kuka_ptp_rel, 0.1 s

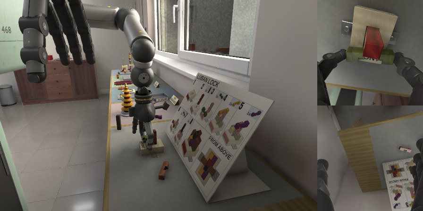R joints 157 61 -129 138 -84 35 68, 352 -301 369, 1 1 -100, 0 100 1, 126, tips 0 -75 145, 23 74 147, 0 74 147, -23 74 147. L joints 87 12 -113 95 -67 -5 -82, 466 24 50, 0 0 -100, 27 -96 0, 67, tips 0 44 145, 23 -86 142, 0 -41 146, -23 -86 142. Torso joints 721. Base. Camera 471 -603 396, 7 94 -33, 100 -8 -3

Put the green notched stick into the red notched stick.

L: PTP_REL {A1 -0.09, A2 -0.02, A3 -0.04, A4 -0.41, A5 0.06, A6 0.10, A7 -0.11}
L: GRIP(51.8)
